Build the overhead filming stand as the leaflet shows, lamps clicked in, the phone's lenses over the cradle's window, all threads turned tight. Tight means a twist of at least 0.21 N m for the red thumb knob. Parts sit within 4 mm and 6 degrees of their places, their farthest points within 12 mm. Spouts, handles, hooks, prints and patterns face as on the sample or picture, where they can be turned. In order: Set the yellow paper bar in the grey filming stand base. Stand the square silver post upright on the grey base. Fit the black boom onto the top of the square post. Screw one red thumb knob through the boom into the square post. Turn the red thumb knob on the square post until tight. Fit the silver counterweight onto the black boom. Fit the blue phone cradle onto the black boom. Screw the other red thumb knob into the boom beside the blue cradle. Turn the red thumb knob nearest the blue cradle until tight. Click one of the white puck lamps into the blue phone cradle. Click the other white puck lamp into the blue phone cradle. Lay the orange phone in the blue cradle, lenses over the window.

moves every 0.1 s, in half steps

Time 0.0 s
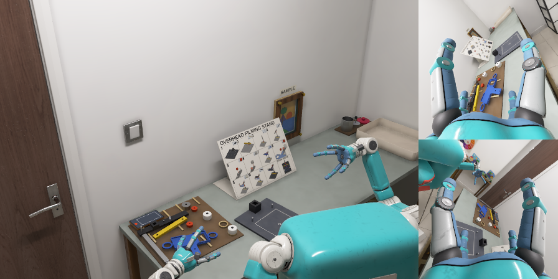C528 R614726623414507450450498587126t500427623i572500623m500572623r428500623e684784619 L486758541556506583583504444126t500573623i573500623m500427623r427500623e505797463

R500498500 L500498500
R501492497e509492500 L500492500e499510518
R501476497e520472500 L501476497e495520546
R501460497e523452498 L501462497e491514561
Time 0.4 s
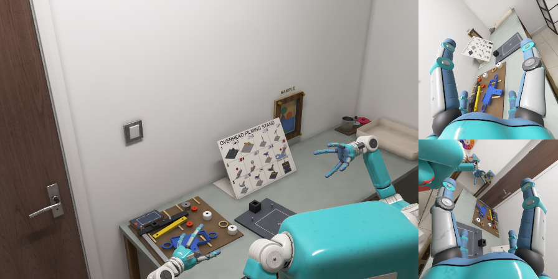C528 R614723623414507450450498587126t500427623i572500623m500572623r428500623e686781619 L486755540556506583583504444126t500573623i573500623m500427623r427500623e504799468

R501450497e522444499 L500452500e488498560
R499448498e517444499 L500448500e486486555
R500454500e512450497 L500454500e491482548
R501466502e512458492 L500464500e498482543
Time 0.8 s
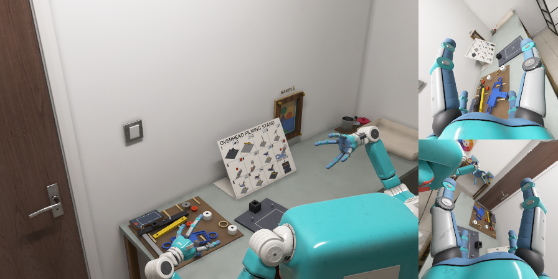C528 R614712622413507450450498587126t500427623i572500623m500572623r428500623e690769619 L486745540556506583583504444126t500573623i573500623m500427623r427500623e501796480

R500482500e513472490 L500478500e503488540
Re508488494 Le502498528
R500498500
hold
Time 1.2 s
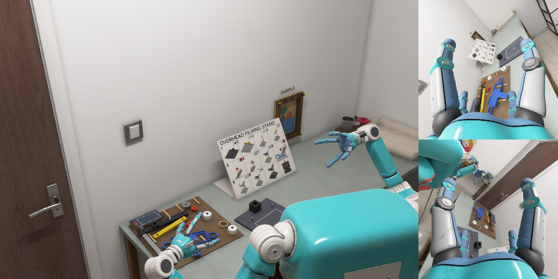C528 R614711623414507450450498587126t500427623i572500623m500572623r428500623e692765618 L486744541556506583583504444126t500573623i573500623m500427623r427500623e502795486

hold
hold
B500500495
B499500482
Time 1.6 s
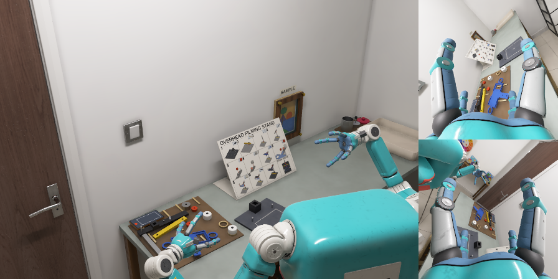C528 R614711623413507451451498587126t500427623i572500623m500572623r428500623e692765618 L486744542557506582582504443126t500573623i573500623m500427623r427500623e502795486

B498500463
R503496497 L502496499 B497499449
R503498501 B496498443
B497497444
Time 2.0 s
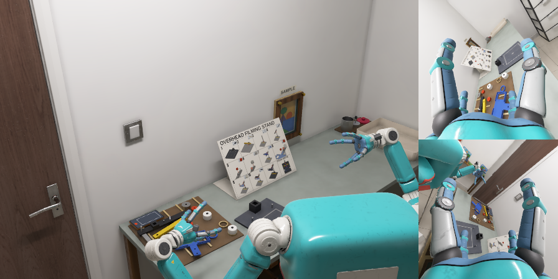C528 R628711619407507464464498593126t500427623i572500623m500572623r428500623e703765605 L489743558568506573573504432126t500573623i573500623m500427623r427500623e497795499

B498496454
B498494471
hold
R496496495 L498498495
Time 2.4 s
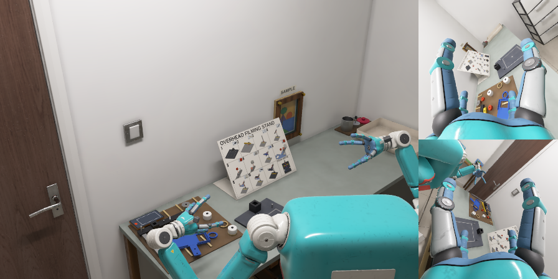C528 R634711618405507470470498595126t500427623i572500623m500572623r428500623e709765596 L492744565573506568568504427126t500573623i573500623m500427623r427500623e495795508

hold
hold
hold
hold
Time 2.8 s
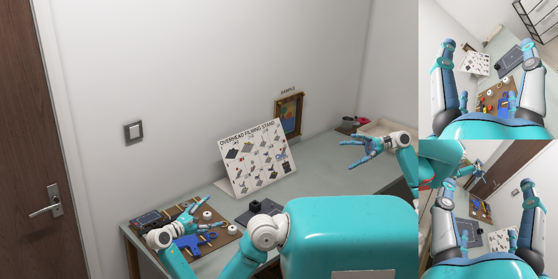C528 R634711617405507471470498595126t500427623i572500623m500572623r428500623e709765595 L491743565573506568568504427126t500573623i573500623m500427623r427500623e495795508

hold
hold
hold
L498500501493500499500t500492500i492500500m500508500r508500500e494488477 B500500500
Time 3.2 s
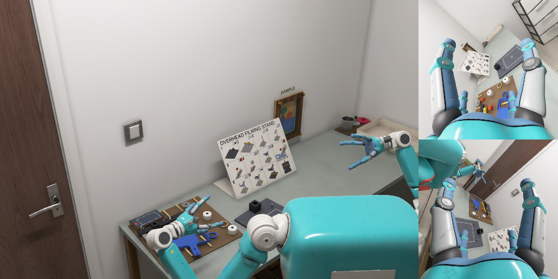C528 R634711617405507471470498595126t500427623i572500623m500572623r428500623e709765595 L491744565573507568568503427126t500572623i573500623m500427623r427500623e495795508

L495502502483498497500t500488500i488500500m500512500r512500500e486476456
L491504504476496496500t500489500i489500500m500511500r511500500
L486508513471494494500t500491499i489500499m500511499r511500499
L482512519467494495500t500494500i489500500m500511500r511500500
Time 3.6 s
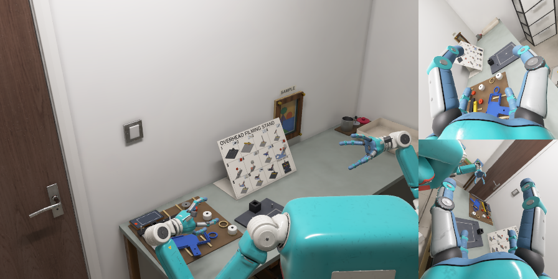C528 R634711617405507471470498596126t500427623i572500623m500572623r428500623e709765595 L489746567571517568570486430102t500558623i558500623m500442623r442500623e491790501

L480514518464492494500t500495500i489500500m500511500r511500500e470464478
L478516519464490494500t500495500i488500500m500512500r512500500
L475518522464490494500t500494500i488500500m500512500r512500500
L474518525466490493500t500492500i488500500m500512500r512500500
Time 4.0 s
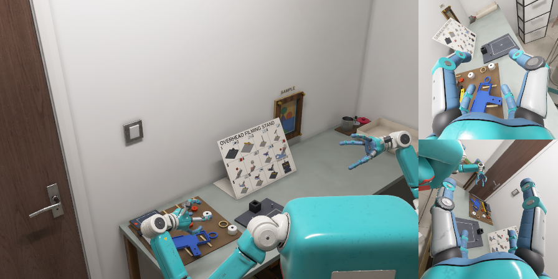C528 R634711617405507471470498596126t500427623i572500623m500572623r428500623e709765595 L484750573568532566573465442082t500552623i544500623m500456623r456500623e484782497

L474520525467488495500t500491500i488500500m500512500r512500500
L472522526465486496500t500491500i489500500m500511500r511500500
L470522527467484495500t500492500i495500500m500505500r505500500
L470522527467484495500t500488500i496500500m500504500r504500500
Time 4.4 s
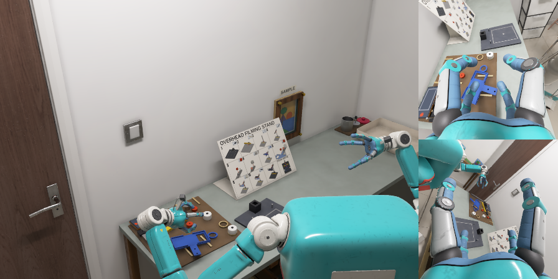C528 R634711617405507471470498596126t500427623i572500623m500572623r428500623e709765595 L477756579563546562576449461061t500541623i534500623m500466623r466500623e478775498

L472522526467484495500t500496500i494500499m500506499r506500499
L471522529468482497500t500485496i476500491m500524491r524500491
L471522529469480499500t500497500i498500500m500502500r502500500
L470522527469480499500t500486496i487500495m500513495r513500495
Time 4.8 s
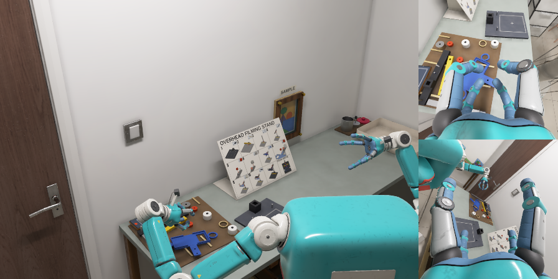C528 R634711617405507471470498596126t500427623i572500623m500572623r428500623e709765595 L471762585556560557579440485038t500530622i522500621m500478621r478500621e473767500

L470524527471480498500t500502502i512500504m500488504r488500504
L471524529471478498500
L471524529471476498500t500506502
L471524529471476500500
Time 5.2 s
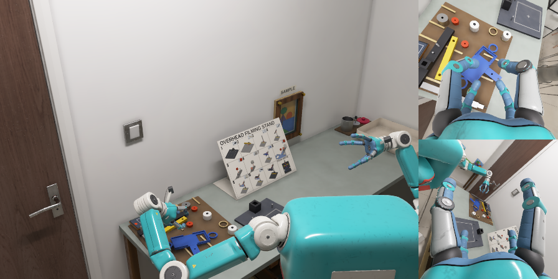C528 R634711617405507471470498596126t500427623i572500623m500572623r428500623e709765595 L464768592548571551577438513048t500531623i530500623m500470623r470500623e468759504

L470524527473476499500i502500500m500498500r498500500
L470524527474476501500
L471524529474474501500
L473524528475472503500
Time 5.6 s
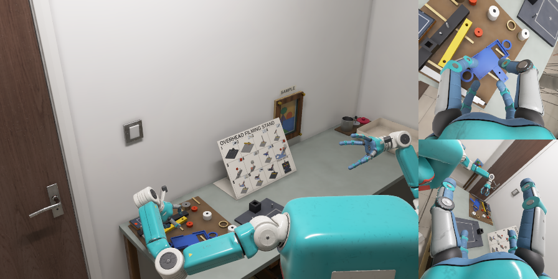C528 R634711617405507471470498596126t500427623i572500623m500572623r428500623e709765595 L458773597541580544573442537050t500532623i531500623m500469623r469500623e464752510

L473524528475474503500
L472526526475474503500
L472526526477472504500
L472526526478470506500
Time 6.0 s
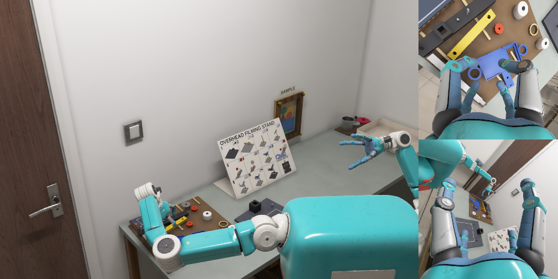C528 R634711617405507471470498596126t500427623i572500623m500572623r428500623e709765595 L451781604530589535562454564050t500532623i532500623m500468623r468500623e462746518

L475526527478470506500
L475526527481470506500
L474526525481470506500
L476528524481470506500
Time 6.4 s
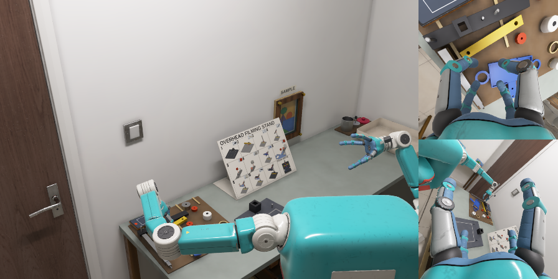C528 R634711617405507471470498596126t500427623i572500623m500572623r428500623e709765595 L445787610519595525546468583050t500532623i532500623m500468623r468500623e461742527

L478528523482470508500
L479530521483468510500
L482530519483468510500
L485530516484470509500
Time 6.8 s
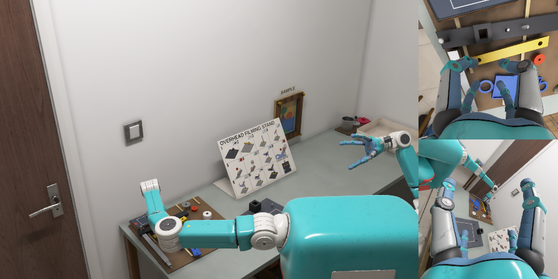C528 R634711617405507471470498596126t500427623i572500623m500572623r428500623e709765595 L440795615508599515526483595050t500532623i532500623m500468623r468500623e461742537

L488528512489474509500
L493522508491480509500
L495514504494486505500
L498506501497492503500
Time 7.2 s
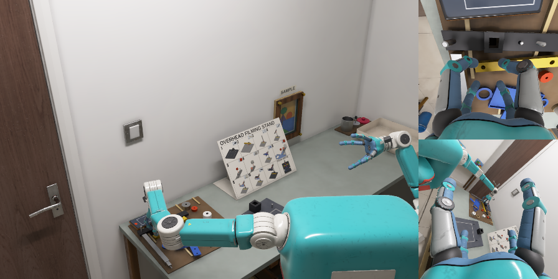C528 R634711617405507471470498596126t500427623i572500623m500572623r428500623e709765595 L438799616501600509513491599050t500532623i532500623m500468623r468500623e463745543

hold
hold
hold
hold
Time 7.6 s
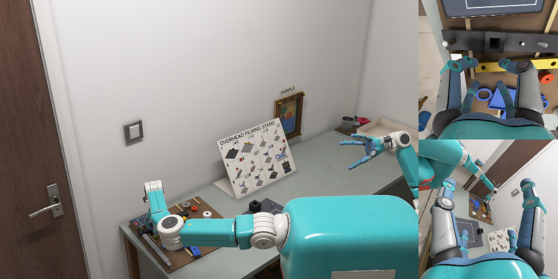C528 R634711617405507471470498596126t500427623i572500623m500572623r428500623e709765595 L439800616501600509513491599050t500532623i532500623m500468623r468500623e463745543

hold
hold
L501496497
hold
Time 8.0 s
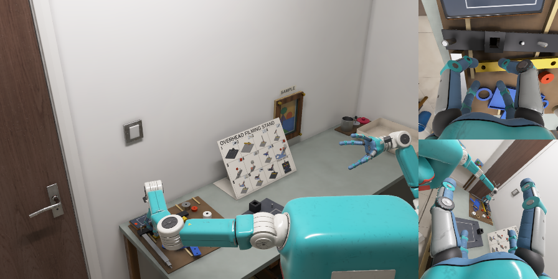C528 R634711617405507471470498596126t500427623i572500623m500572623r428500623e709765595 L439800616501600509513491599050t500532623i532500623m500468623r468500623e463745543

L499496498
hold
hold
Le498490501
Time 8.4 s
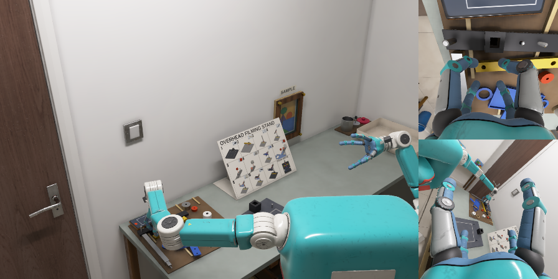C528 R634711617405507471470498596126t500427623i572500623m500572623r428500623e709765595 L438799616501600509513491599050t500532623i532500623m500468623r468500623e463745543

Le496472500
Le496462500
Le496462502
Le498460505
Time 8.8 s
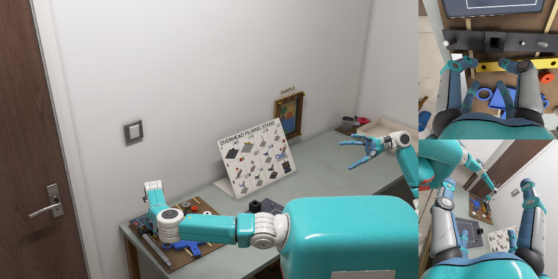C528 R634711617405507471470498595126t500427623i572500623m500572623r428500623e709765596 L439800616501600509513491599050t500532623i532500623m500468623r468500623e462738543

Le500466504
Le500470509
Le501472506
Re498502501 L499496498e501472506
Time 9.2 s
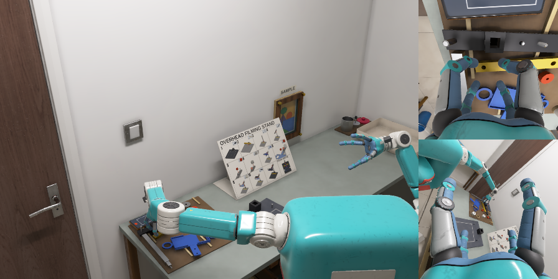C528 R634711617405507471470498596126t500427623i572500623m500572623r428500623e709765595 L439800616501600509513491599050t500532623i532500623m500468623r468500623e462731544

Re500502500 Le502476505
Le503476507
Le503480507
hold
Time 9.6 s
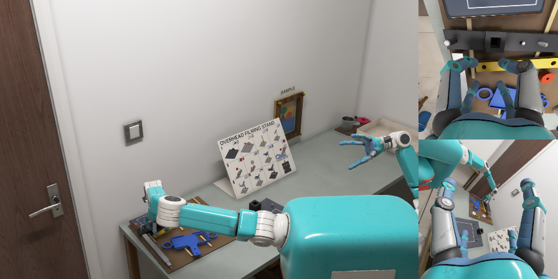C528 R634711617405507471470498595126t500427623i572500623m500572623r428500623e709765595 L439800616501600509512491599050t500532623i532500623m500468623r468500623e462725546

hold
hold
hold
hold
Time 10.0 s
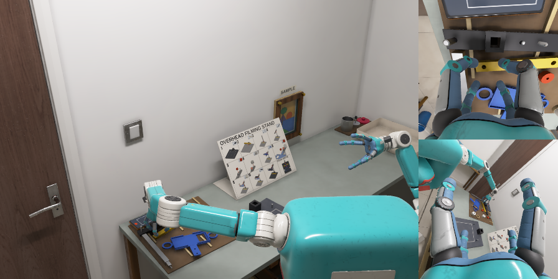C528 R634711617405507471470498595126t500427623i572500623m500572623r428500623e709765596 L439799616501600509513491599050t500532623i532500623m500468623r468500623e462725546

hold
L503508501501500497500
L505518502
L503524501
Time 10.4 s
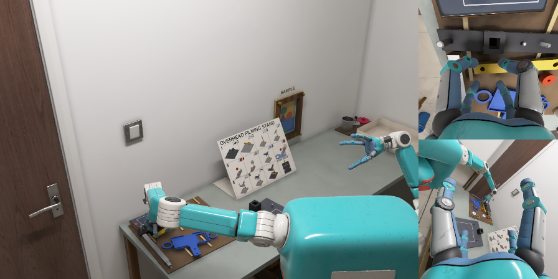C528 R634711617405507471470498596126t500427623i572500623m500572623r428500623e709765596 L439802616502600510512490599050t500532623i532500623m500468623r468500623e462727546

L502524499
L499518498
L498514496
hold
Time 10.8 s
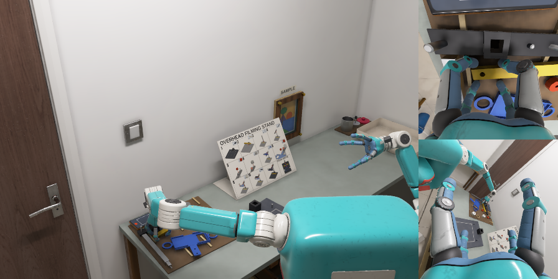C528 R634711617405507471470498596126t500427623i572500623m500572623r428500623e709765596 L439807616502600510512490599050t500532623i532500623m500468623r468500623e462729547

hold
hold
hold
L499498498500498500500t500496500i496500500m500504500r504500500
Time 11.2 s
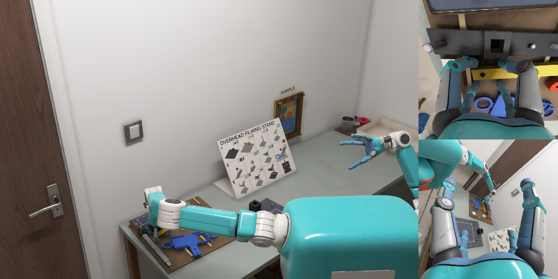C528 R634711617405507471470498595126t500427623i572500623m500572623r428500623e709765596 L439807616502600510512490599050t500532623i532500623m500468623r468500623e462729547

L498498496499498498500t500495500i495500500m500505500r505500500
Lt500495500i495500500m500505500r505500500
Lt500495500i495500500m500505500r505500500
Lt500495500i495500500m500505500r505500500
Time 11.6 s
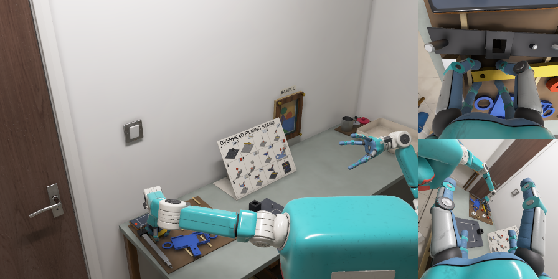C528 R634711617405507471470498595126t500427623i572500623m500572623r428500623e709765596 L439807616503600509511491599039t500526623i526500623m500473623r474500623e462729547

Lt500499500i495500500m500505500r505500500
Lt500501500i495500500m500500499r505500500
Li495500500r505500500
Li499500500r506500500
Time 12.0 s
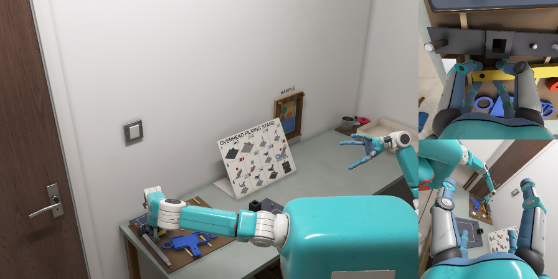C528 R634711617405507471470498595126t500427623i572500623m500572623r428500623e709765596 L439807616503600509511491599039t500527624i522500624m500474623r478500624e462729547

Lt500485494i481500490m500521491r519500490
L499494498t500472485i464500475m500538477r535500475
L502478499t500465475i456500459m500545463r543500459
L503458501502504504500t500467477i457500461m500543464
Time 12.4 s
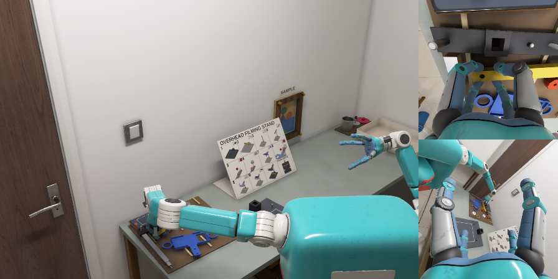C528 R634711617405507471470498595126t500427623i572500623m500572623r428500623e709765596 L439804616502600509512491599030t500522622i520500622m500478622r481500623e462728547

L512454503506514508500
L522460505508524514500t500469479i458500462m500543463r542500461
L530466508507528516500
L536470512507532516500
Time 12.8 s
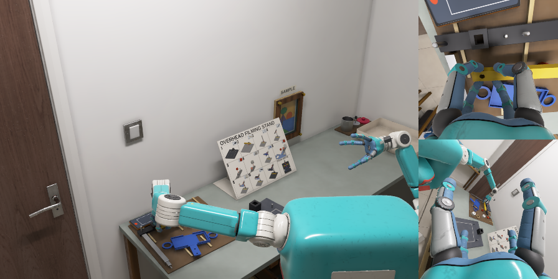C528 R634711617405507471470498595126t500427623i572500623m500572623r428500623e709765596 L444796618493599514531488594030t500521622i520500622m500478622r481500623e462721543

L542472514507532516500
L544474515506532517500
L549476515505534515500
L551476516504534514500
